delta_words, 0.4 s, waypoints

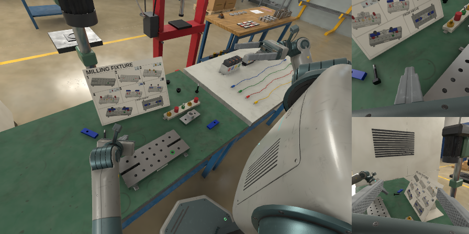R 336 318 698, -99 12 -11, -9 15 98, 128. L -166 647 419, 0 68 73, 100 2 -2, 0. Camera 1603, 8 75 66, 99 -10 0

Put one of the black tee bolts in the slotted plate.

R right 0 tipaway 0 L left 10 down 2 away 4 tipnear 4 ccw 1 open 15
